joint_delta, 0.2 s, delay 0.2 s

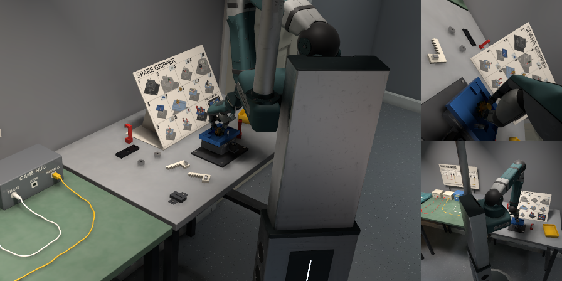R joints -29 65 129 -54 -24, 407 191 95, 21 -17 -96, 67 74 1, 3, tips 15 34 124, 16 59 125, 7 45 63. Torso joints 909. Base. Camera -1306 515 1017, 86 -15 -49, -14 -99 6

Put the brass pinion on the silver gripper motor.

R500500500501500502t500498500i500502500m500500500 B500500500
